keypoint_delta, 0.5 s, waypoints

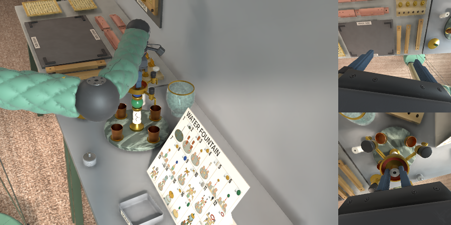R -70 948 1506, 0 100 0, 30 0 -95, 25. L -347 708 2036, 0 100 0, 11 0 -99, 110. Base. Camera 1185, 3 58 81, 100 -5 0

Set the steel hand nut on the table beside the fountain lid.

R500496500496501468503501531 L500500500501500500501500500 B500500500
